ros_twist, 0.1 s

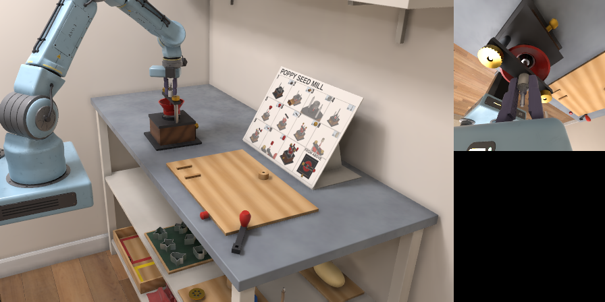R 543 231 184, 0 0 -100, 85 -53 1, 16. Camera 16 -1249 644, 41 82 -40, 90 -44 2

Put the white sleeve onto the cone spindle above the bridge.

twist: {linear: {x: 0.003, y: -0.002, z: 0.001}, angular: {x: 0.00, y: 0.00, z: 0.00}}
gripper: {position: 0.027}
